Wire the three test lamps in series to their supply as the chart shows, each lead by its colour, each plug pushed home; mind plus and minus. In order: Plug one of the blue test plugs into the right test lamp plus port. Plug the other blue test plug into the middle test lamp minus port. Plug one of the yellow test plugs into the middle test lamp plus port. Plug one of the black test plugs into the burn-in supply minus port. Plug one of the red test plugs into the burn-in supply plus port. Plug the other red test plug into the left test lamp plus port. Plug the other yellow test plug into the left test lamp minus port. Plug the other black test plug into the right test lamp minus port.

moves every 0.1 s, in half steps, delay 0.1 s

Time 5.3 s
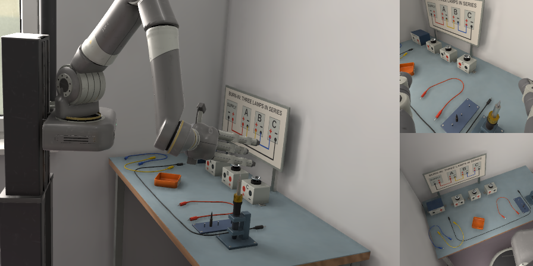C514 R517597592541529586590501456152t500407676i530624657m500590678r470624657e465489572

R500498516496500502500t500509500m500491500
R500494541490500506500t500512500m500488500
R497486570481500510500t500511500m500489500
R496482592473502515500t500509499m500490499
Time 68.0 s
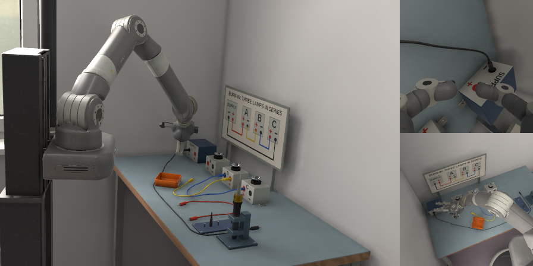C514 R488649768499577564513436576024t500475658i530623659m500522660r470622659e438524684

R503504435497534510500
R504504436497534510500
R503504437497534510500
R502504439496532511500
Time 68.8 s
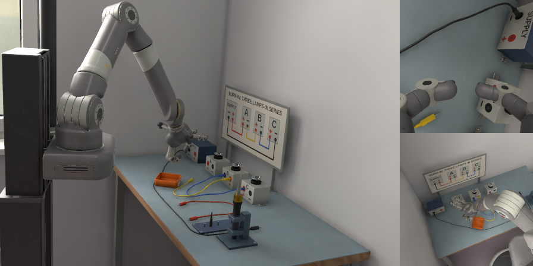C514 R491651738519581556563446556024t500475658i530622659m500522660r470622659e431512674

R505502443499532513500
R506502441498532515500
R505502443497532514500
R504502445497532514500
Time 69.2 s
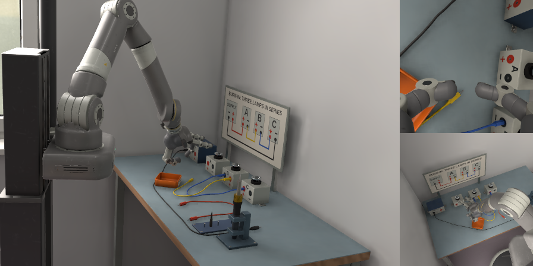C514 R492651727523583550579454541024t500475658i530622659m500522660r470622659e431509671

R505502443498532515500
R505502443497532517500
R504502445496532516500
R505504443496532516500
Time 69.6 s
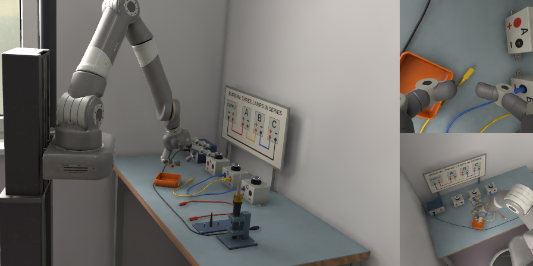C514 R493652712524588542593466517024t500475658i530622659m500522660r470622659e434504663

R505502443496530516500
R507502444494530515500
R506504446494530515500
R505504447494530515500
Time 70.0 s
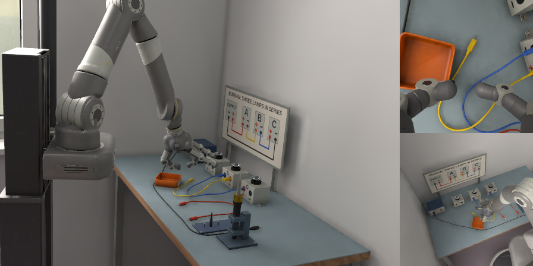C514 R494653701523591534597476498024t500475658i530622659m500522660r470622659e438502657

R506504448494528515500e518494473
R505506450495526513500e498498499
R502508453494528515500e488502514
R504506449491530516500e482506524
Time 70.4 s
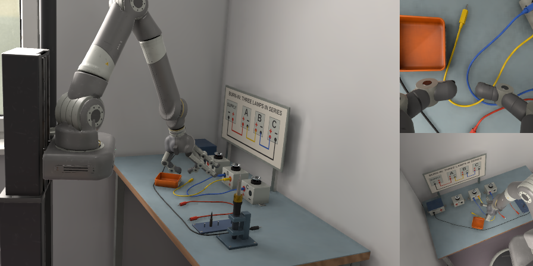C514 R495654690519595526597486478024t500475658i530622659m500522660r470622659e441500652

R506506441489530515500e479508529
R507508439489532515500e484512532
R507510439488532514500e489516535
R508510438488530514500e494518535
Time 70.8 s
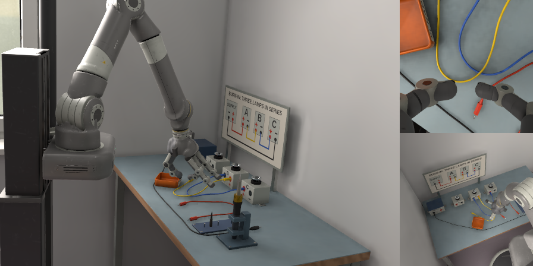C514 R496655675512598513588495453024t500475658i530622659m500522660r470622659e438503659

R506510437488530514500
R507512435485530514500
R508518442486528513500
R505524459489520507500
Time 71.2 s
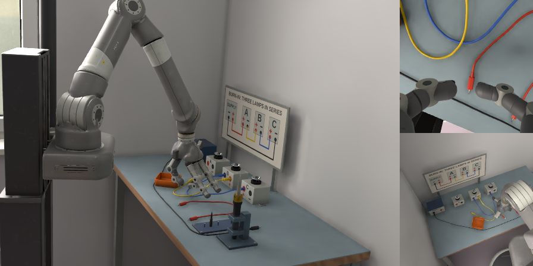C514 R498658661504600502575499434024t500475658i530622659m500522660r470622659e439508666

R502522476493512505500
R500512491
hold
hold
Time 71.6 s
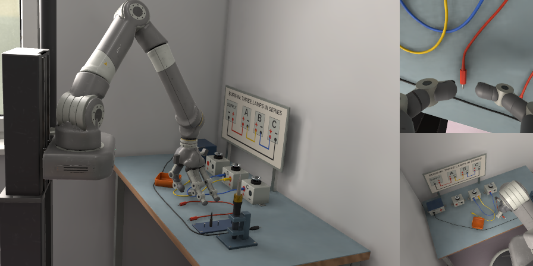C514 R498662658501600499572498430024t500475658i530622659m500522660r470622659e441511669

R498516503
R497534505500498500500
R498540503500496500500
R497538501
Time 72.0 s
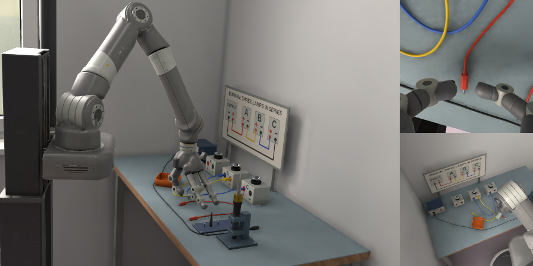C514 R497666658501600498573498431024t500475658i530622659m500522660r470622659e444513671

R498528499
R500516500
R500506500
hold
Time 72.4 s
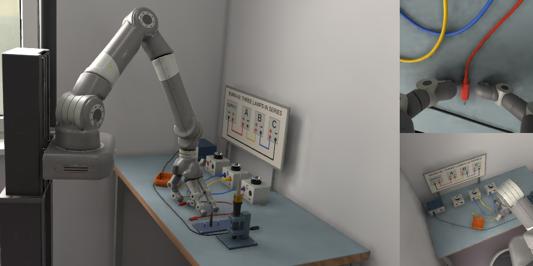C514 R497672658501600498573498432024t500475658i530622659m500522660r470622659e449517672

hold
hold
Rt500505500i500502498m500495500r500503498
hold
Rm500495500
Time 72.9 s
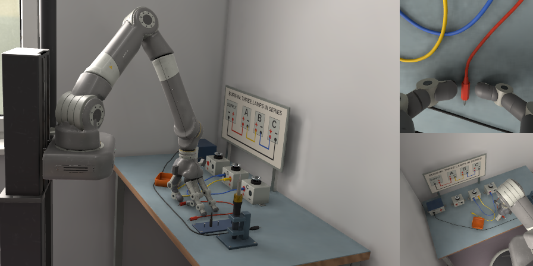C514 R497672658501600499573498432020t500477658i530622659m500520660r470623658e449517672

Rt500504500m500495500
Rm500495500
Rt500503500m500495500
Rt500504500m500495500
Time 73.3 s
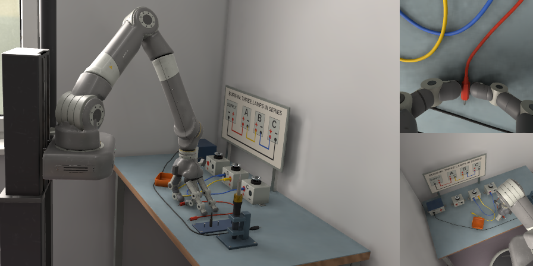C514 R497672658501600499573498432009t500481658i530621660m500514660r470624657e449517672

Rt500504500m500495500
Rt500504500m500495500
Rt500504500m500499500
Rt500503498m500495497r500499501
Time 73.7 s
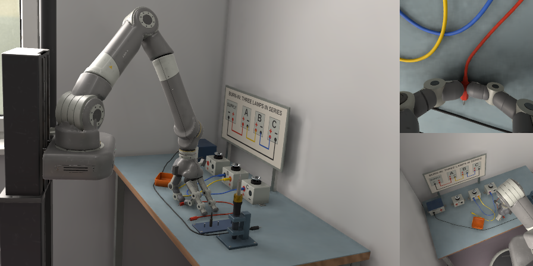C514 R497672658501600499573498432003t500485659i530621660m500510661r470625657e449517672

Rt500509494i500499500m500484489r500494505
Rt500515489i500496503m500474481r500493506
Rt500517488i500493506m500472479r500492506
Rt500518488i500494504m500471479r500492506
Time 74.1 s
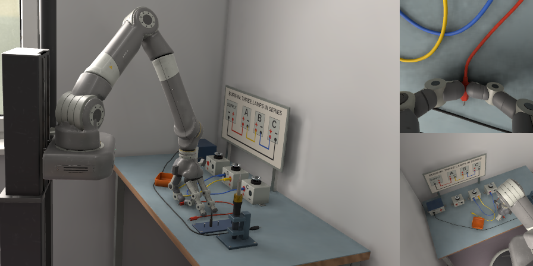C514 R497672658501600499573498432001t500485658i530614666m500510660r470619662e449517672

Ri500495503r500492506
Ri500495503r500492505
Rt500519487i500492505m500471478r500492505
hold
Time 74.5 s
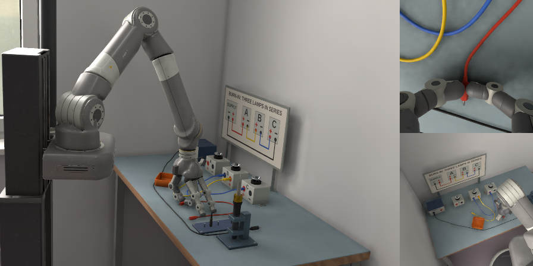C514 R497672658502600498573498432001t500485658i530612667m500510661r470615664e449517672

Ri500492505r500492505
R499500502
R498492503i500492505m500470478r500492505
R496482502
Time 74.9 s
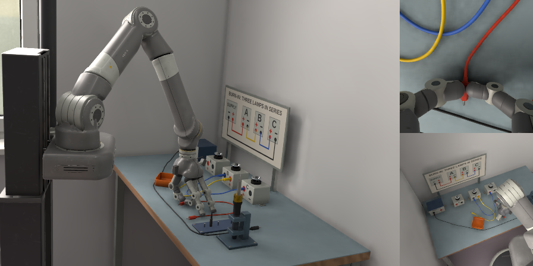C514 R498671658502600498573497432001t500486658i530607670m500510661r470610667e448516672

R497474501i500493504r500492505
R501470498r500493504
R503466499r500493504
R500468500i500498501r500493504
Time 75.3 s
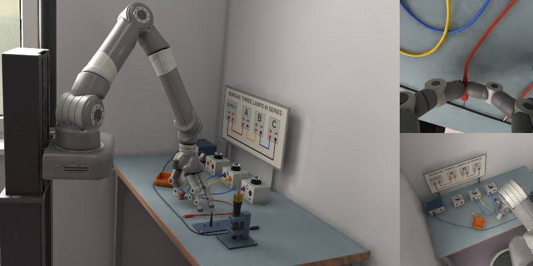C514 R497664658501600499573498432001t500485659i530600674m500509661r470601673e443512670

R500480500i500498501r500494503
hold
hold
hold
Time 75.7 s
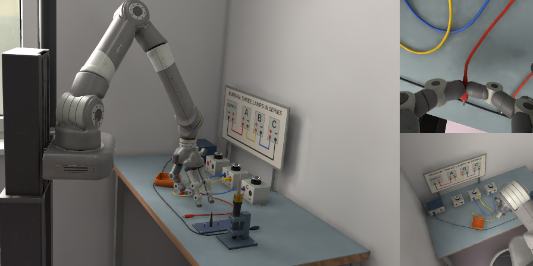C514 R497662658501600499573498432001t500485659i530599675m500509661r470596675e441511669

hold
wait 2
R503476495502496501500e486488492
R508448491502492501500e475472475
R514422483503488502500e473458455
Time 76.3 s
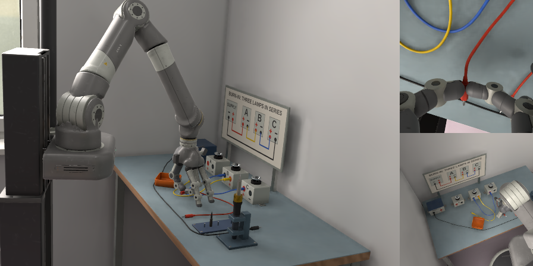C514 R498658658501600499574499433001t500485659i530599675m500509661r470596675e439508666

R521408475504484505500e472454440
R525402473504480505500e474454432
R526400471504480505500
R523400472504478505500
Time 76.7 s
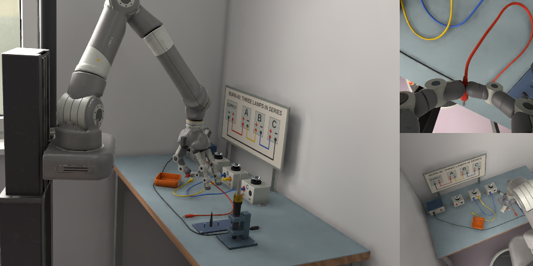C514 R502637653499600503583503444001t500485659i530599675m500509661r470596675e433497651

R525402473505478503500
R526402471505478503500
R526400471505478503500
R525400473507476504500
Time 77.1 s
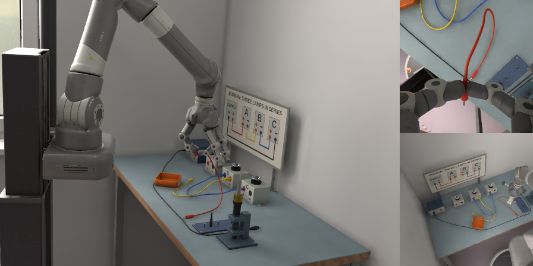C514 R508615646496600507591506458001t500485659i530599675m500509661r470596675e428490633

R523400476507476504500
R523398483507476504500
R522396490507476504500
R519396499508474502500
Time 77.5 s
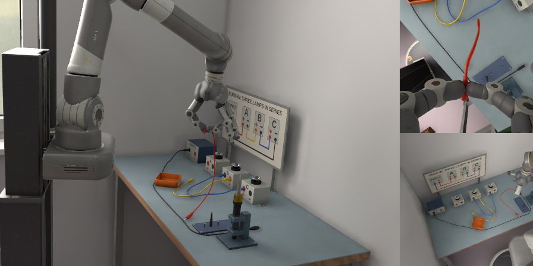C514 R512596642493599512596509474001t500485659i530599675m500509661r470596675e426488624

R514396508508474502500
R509398521508474502500
R505402535509474500500
R501408551511474501500e504502518
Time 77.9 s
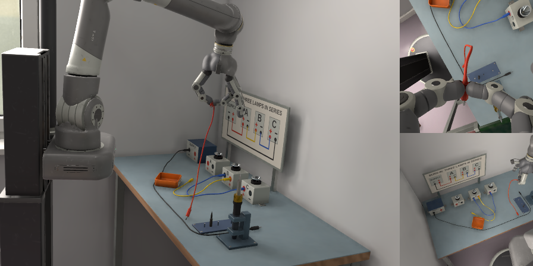C514 R515570644490598517599511496001t500485659i530599675m500509661r470596675e426488619

R495414562511472501500e506504526
R490424575512472500500e506504526
R485434583512472500500
R479444589512472500500
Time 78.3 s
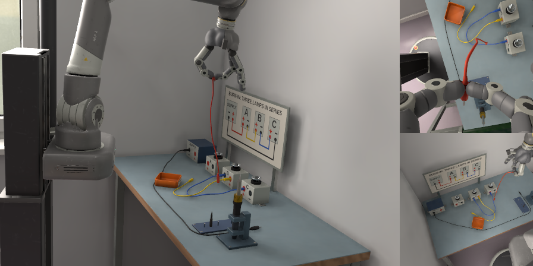C514 R514551658487597522598510517001t500485659i530599675m500509661r470596675e427488624

R479454594513474498500
R478460596513474498500
R478462596513474498500
R483466599514474496500
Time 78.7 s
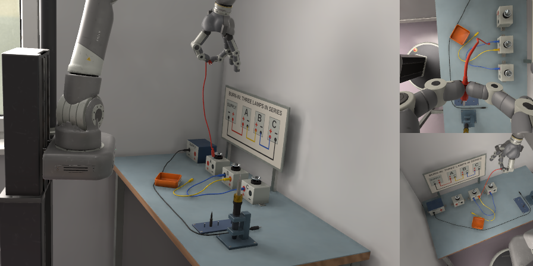C514 R510542677484595526593506536001t500485659i530599675m500509661r470596675e428489629

R485472600514474496500
R489478600515474495500e516518553
R495482603515474495500e521522556
R501492604515474495500e528524555
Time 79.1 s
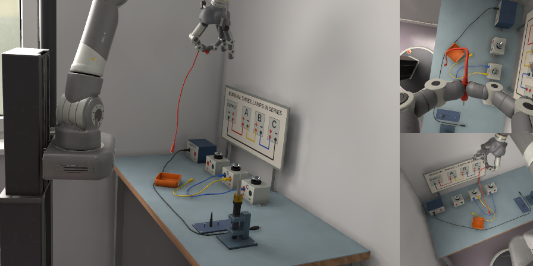C514 R506535702481593532582497557001t500485659i530599675m500509661r470596675e432494642

R510506600515476495500e533528555
R519524596517476494500e536532555
R525540590517476494500
R519562575516476493500
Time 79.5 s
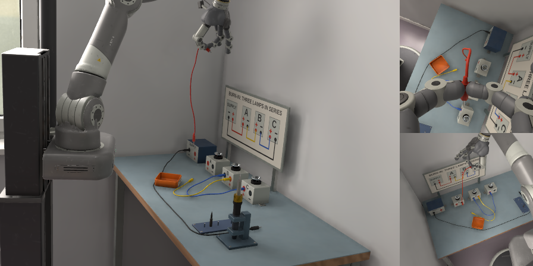C514 R508537722478590537571489570001t500485659i530599675m500509661r470596675e438499652

R510580559517476491500
R500592541518476489500
R491600525517478491500
R484602512515478490500e479492500
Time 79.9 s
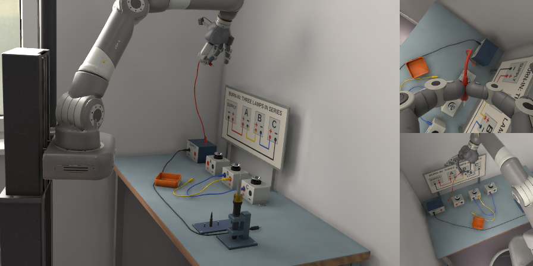C514 R510553736475587543555476580001t500485658i530599675m500509661r470596675e442504658

R480604503516478488500e479492497
R475604495516480488500e483492493
R473602491513480489500
R473600494513480489500
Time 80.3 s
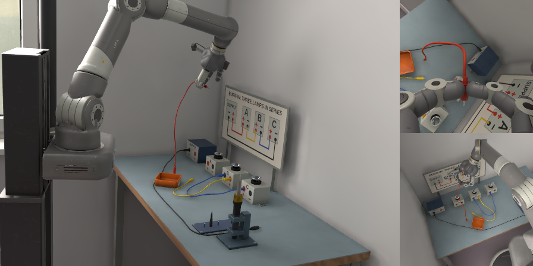C514 R505580738474583549536461585001t500485658i530599675m500509661r470596675e438502657

R474602501513480489500
R474602508513480489500
R475600516513480489500e511518525
R475598523514482487500e513524533
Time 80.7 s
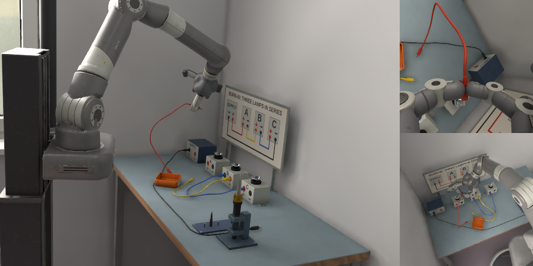C514 R499602739472580553519450585001t500485658i530599675m500509661r470596675e441505660

R475596532514482487500e517530535
R477592540513482489500e521536540
R477588549513484489500e522542542
R479584557513484489500e522546542
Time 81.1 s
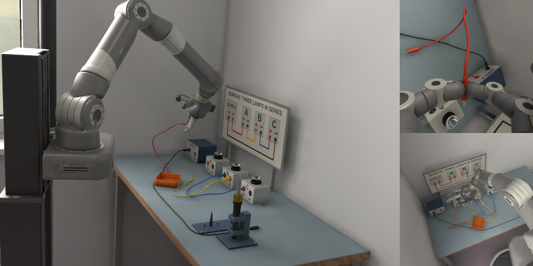C514 R494621746471577557504442581001t500485658i530599675m500509661r470596675e444511667

R481580563514484487500e523550545
R484576569514486487500e520554546
R484572573513486489500
R485572574513486489500
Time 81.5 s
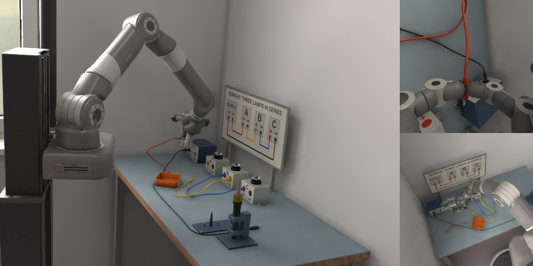C514 R489642762470573561487434573001t500485658i530599675m500509661r470596675e451526680

R490572575511488488500
R496572576511488488500
R507566573513490489500e519582539
R527546554508494493500
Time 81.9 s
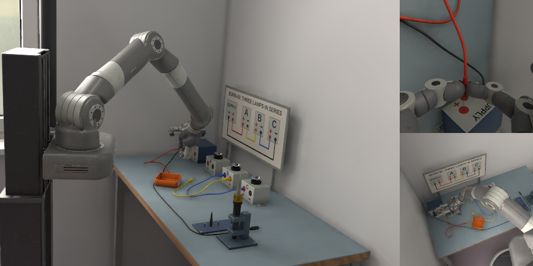C514 R487656776469571563475430567001t500485658i530599675m500509661r470596675e454538687

R539524533505498496500
R531506515
hold
hold
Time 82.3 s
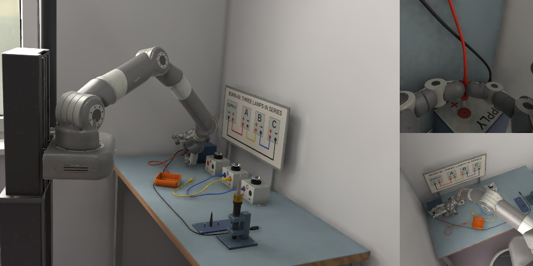C514 R493664785469570565470428563001t500485658i530599675m500509661r470596675e459550690

hold
hold
R500500500
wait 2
R505500503
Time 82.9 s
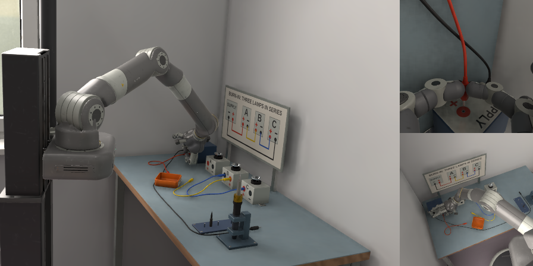C514 R493663785470570565470428563001t500485658i530599675m500509661r470596675e458550690

R510500506
R513500505
R510500503
R508500502
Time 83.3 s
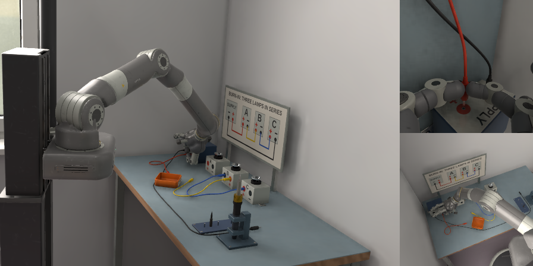C514 R495664786470570565470428563001t500485658i530599675m500509661r470596675e459552691

R509500505
R511500504
R511498504
R513500505
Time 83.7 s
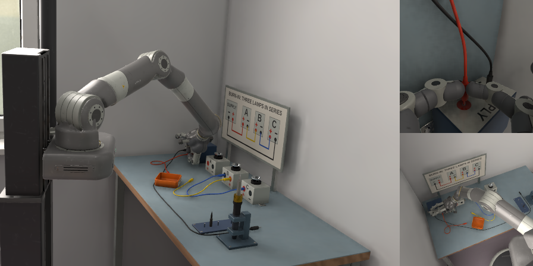C514 R497664787470570565470428563001t500485658i530599675m500509661r470596675e460554691

R513500505
R516498504
R520498502
R521496503
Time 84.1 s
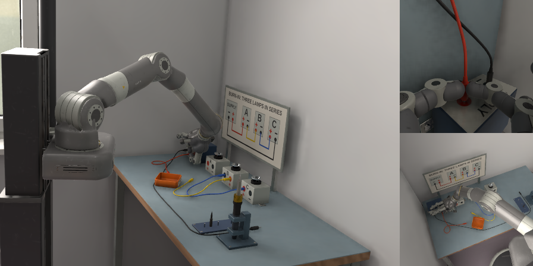C514 R498663787469570565470428563001t500485658i530599675m500509661r470596675e461555691

R524496502
hold
R521496500
R521496500
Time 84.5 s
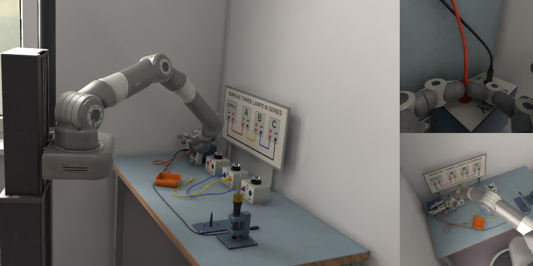C514 R499663788469570565470428563001t500486659i530599675m500509661r470596675e462556691

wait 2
R510498499
R500500500
R497500501500500500500
hold
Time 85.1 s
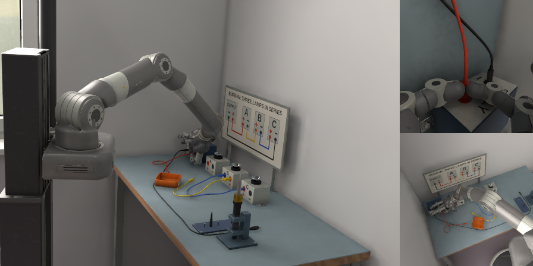C514 R499663788470570565470428563001t500486659i530599675m500510661r470596675e462555690

R501500498
R500500500
Rt500515491i500499500m500476484r500499501
Rt500505497m500491495r500499500
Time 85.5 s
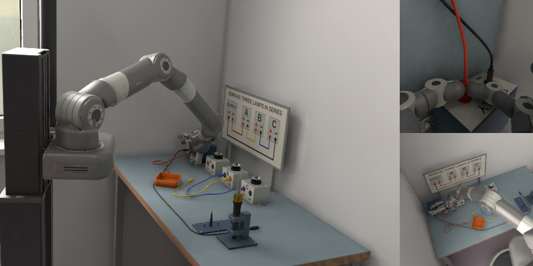C514 R499663788470570565470428563001t500486659i530599675m500510661r470596675e462555690

R500500500t500499500i500501500m500501500r500500499
Rt500498500i500501500m500502500r500501500
R503500499t500496500m500504500r500501500
Rt500495500m500504500
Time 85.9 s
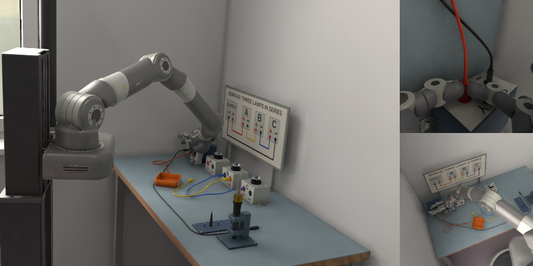C514 R499663787469570565470428563003t500484659i530599675m500511661r470596675e462555690

Rt500489499i500512492m500514499r500513493
Rt500493499i500519488m500510499r500517491
Ri500519487r500517490
Rt500499500i500515489r500516489
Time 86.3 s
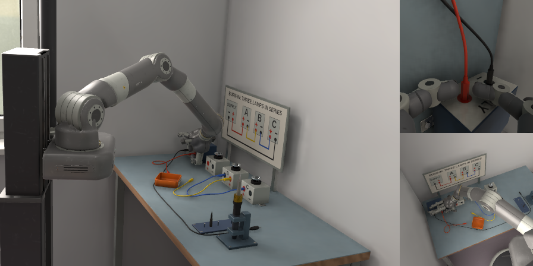C514 R499663788469570565470428563021t500477658i530608670m500521661r470606671e462555690

Rr500513490
Ri500508493
Ri500505496r500505496
R498496499i500503497m500499500
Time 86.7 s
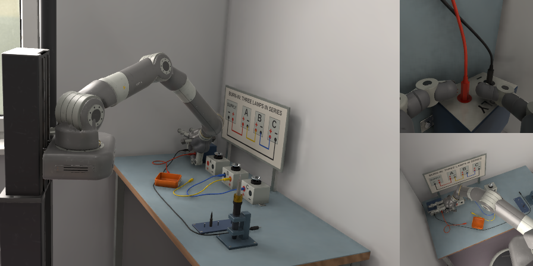C514 R499663788469570565470428563024t500476658i530622660m500523660r470623659e462555690

R491478492i500502498e488476498
R483456486500502500500r500502498e475452495
R476444482497512498500
R473448478493524496500
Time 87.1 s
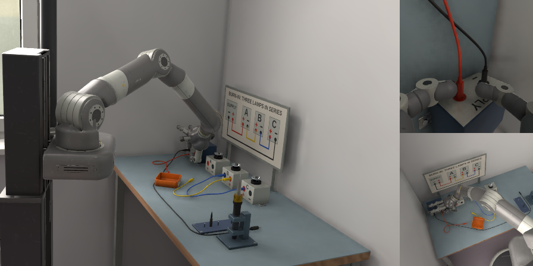C514 R497659786470569565471428563023t500476658i530624657m500522660r470623659e459550690

R475460472492532498500
R478474467491534500500
R480488463491534500500
R481498461493536501500
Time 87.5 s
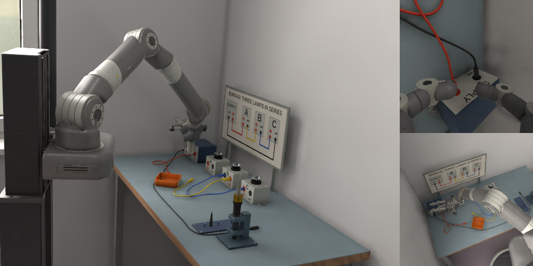C514 R492650780486573567485432572023t500476658i530624657m500522660r470623659e447532686

R483504461492536502500e451466493
R485506462490536506500
R483506465492534507500
R485506466492534507500
